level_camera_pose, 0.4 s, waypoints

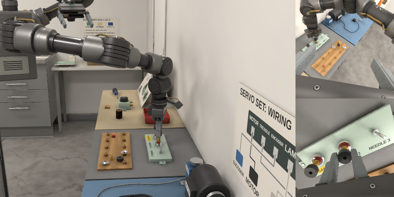R 51 514 1241, 0 100 0, -17 0 -99, 25. L -301 79 1403, 43 58 -69, -85 0 -53, 110. Camera 1389, 0 28 96, 100 -1 0
R513628560500600500483500401025 L425520601543558431415500447110

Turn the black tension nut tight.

R513628560500600500414500450021
